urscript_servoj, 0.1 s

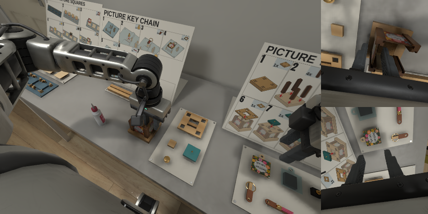R joints 73 49 -69 123 -95 102 -14, 360 -175 141, 0 1 -100, -100 8 0, 40. L joints 77 52 -93 125 -104 84 70, 339 172 52, 0 0 -100, 8 100 0, 28. Torso joints 375. Base. Head 25 50. Camera 110 32 457, 58 27 -77, 42 -91 0
servoj([1.2714, 0.8633, -1.2007, 2.1511, -1.6561, 1.7865, -0.2498]) # right
rq_move(162) # right
servoj([1.3442, 0.8990, -1.6247, 2.1870, -1.8173, 1.4662, 1.2206]) # left
rq_move(191) # left
set_torso([0.375])
set_base([0.000, 0.000, 0.0000])
set_head([0.4359, 0.8738])

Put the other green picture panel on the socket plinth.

servoj([1.2666, 0.8643, -1.2042, 2.1509, -1.6626, 1.7817, -0.2517]) # right
servoj([1.3802, 0.9018, -1.6301, 2.1962, -1.7861, 1.4727, 1.2242]) # left
set_torso([0.377])
set_base([0.000, 0.000, 0.0004])
set_head([0.4348, 0.8737])
